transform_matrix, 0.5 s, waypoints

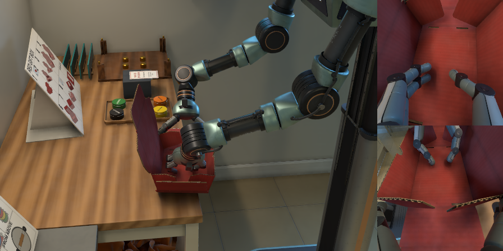R 440 -96 30, 8 74 -67, 99 -10 0, 126, tips 0 -100 128, 12 101 129, -12 99 131. L 458 29 23, 8 -60 -79, -99 3 -13, 33, tips 0 26 145, 12 -25 147, -12 -25 147. Base. Camera 554 1179 834, -8 -86 -50, -100 10 0
right matrix: 0.066 0.995 0.077 0.440 0.663 -0.101 0.742 -0.096 0.746 0.002 -0.666 0.030; gripper: 0.126; thumb: 0.000 -0.100 0.128; index: 0.012 0.101 0.129; middle: -0.012 0.099 0.131
left matrix: -0.102 -0.991 0.082 0.458 -0.797 0.032 -0.603 0.029 0.595 -0.126 -0.794 0.023; gripper: 0.033; thumb: 0.000 0.026 0.145; index: 0.012 -0.025 0.147; middle: -0.012 -0.025 0.147
base: 0.000 0.000 0.000

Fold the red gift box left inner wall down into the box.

right matrix: 0.057 0.996 0.071 0.439 0.639 -0.091 0.764 -0.094 0.767 0.002 -0.642 0.034; thumb: 0.000 -0.090 0.135; index: 0.012 0.097 0.133; middle: -0.012 0.090 0.136
left matrix: -0.105 -0.990 0.093 0.457 -0.802 0.029 -0.596 0.030 0.588 -0.137 -0.797 0.012; gripper: 0.035; thumb: 0.000 0.028 0.148
